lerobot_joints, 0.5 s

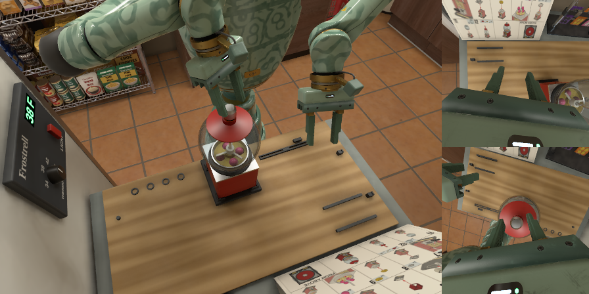R joints 98 50 -69 120 131 -117 -98, 425 -184 369, 29 16 -94, 47 -88 0, 46. L joints 125 10 -127 104 88 -53 -78, 518 10 260, 55 -16 -82, -27 -96 0, 46. Torso joints 433. Base. Camera 787 -321 792, -53 16 -84, 34 94 -4
{"right_j1.pos": 97.9, "right_j2.pos": 50.5, "right_j3.pos": -68.8, "right_j4.pos": 120.4, "right_j5.pos": 131.3, "right_j6.pos": -117.3, "right_j7.pos": -98.4, "right_grip.pos": 42, "left_j1.pos": 124.8, "left_j2.pos": 10.2, "left_j3.pos": -127.4, "left_j4.pos": 104.4, "left_j5.pos": 88.4, "left_j6.pos": -53.0, "left_j7.pos": -78.3, "left_grip.pos": 42, "t1.pos": 432.7, "forward.pos": 0.0, "left.pos": 0.0, "turn_left.pos": 0.0}

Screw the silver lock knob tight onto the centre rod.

{"right_j1.pos": 110.2, "right_j2.pos": 42.1, "right_j3.pos": -83.7, "right_j4.pos": 105.5, "right_j5.pos": 153.0, "right_j6.pos": -129.2, "right_j7.pos": -86.7, "right_grip.pos": 42, "left_j1.pos": 124.8, "left_j2.pos": 10.2, "left_j3.pos": -127.4, "left_j4.pos": 104.5, "left_j5.pos": 88.4, "left_j6.pos": -53.0, "left_j7.pos": -78.3, "left_grip.pos": 42, "t1.pos": 432.6, "forward.pos": 0.0, "left.pos": 0.0, "turn_left.pos": 0.0}
